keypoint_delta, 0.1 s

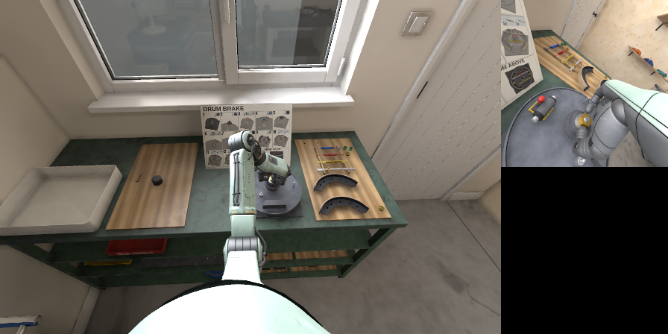R 94 701 560, 0 100 1, 100 0 4, 19, tips 22 29 129, 23 82 131, 8 53 87, -13 48 77. Base. Head -14 48. Camera 804, 0 74 67, 100 0 0

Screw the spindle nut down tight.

R499500500505500499496500502t501501500i500501500m500500502r500500502 B500500500
